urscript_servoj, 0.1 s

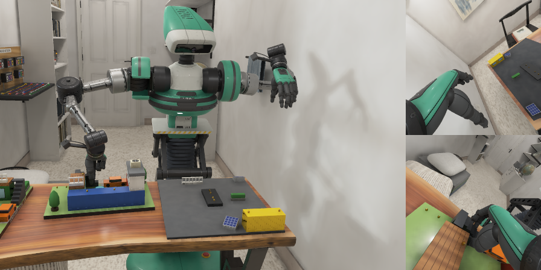R joints 72 72 -90 100 92 -104 -155, 320 -397 802, -2 -5 -100, -100 -9 2, 25, tips 14 26 124, 24 66 125, 6 66 125, -10 43 56, -22 42 51. L joints -37 79 80 136 89 -90 36, 360 328 1126, 0 -1 -100, -100 1 0, 96, tips 15 12 123, 21 -106 124, 4 -106 125, -13 -107 122, -28 -104 102. Torso joints 251. Base. Camera 1654 -231 1336, -95 19 -25, 19 98 5
servoj([1.2613, 1.2631, -1.5765, 1.7494, 1.5980, -1.8149, -2.7056]) # right
rq_move(189) # right
set_thumb([0.014, 0.026, 0.124]) # right
set_index([0.024, 0.066, 0.125]) # right
set_middle([0.006, 0.066, 0.125]) # right
set_ring([-0.010, 0.043, 0.056]) # right
set_little([-0.022, 0.042, 0.051]) # right
servoj([-0.6532, 1.3875, 1.3993, 2.3776, 1.5452, -1.5690, 0.6214]) # left
rq_move(0) # left
set_thumb([0.015, 0.012, 0.123]) # left
set_index([0.021, -0.106, 0.124]) # left
set_middle([0.004, -0.106, 0.125]) # left
set_ring([-0.013, -0.107, 0.122]) # left
set_little([-0.028, -0.104, 0.102]) # left
set_torso([0.251])
set_base([0.000, 0.000, 0.0000])

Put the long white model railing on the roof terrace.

servoj([1.2856, 1.2888, -1.5527, 1.7876, 1.6180, -1.8587, -2.6907]) # right
rq_move(179) # right
set_thumb([0.014, 0.025, 0.124]) # right
set_index([0.024, 0.069, 0.125]) # right
set_middle([0.006, 0.068, 0.125]) # right
set_ring([-0.010, 0.042, 0.058]) # right
set_little([-0.022, 0.041, 0.053]) # right
set_base([0.000, 0.000, 0.0001])
